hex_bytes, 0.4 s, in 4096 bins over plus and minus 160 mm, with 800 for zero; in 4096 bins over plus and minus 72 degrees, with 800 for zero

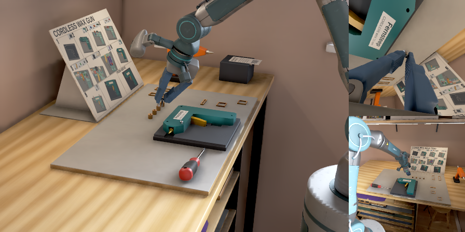R -15 533 1599, -33 91 26, -94 -31 -11, 7. Base. Camera 628, 2 35 94, 100 -5 0

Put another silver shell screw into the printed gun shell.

AEE7B87517B58476E3FFF800800800
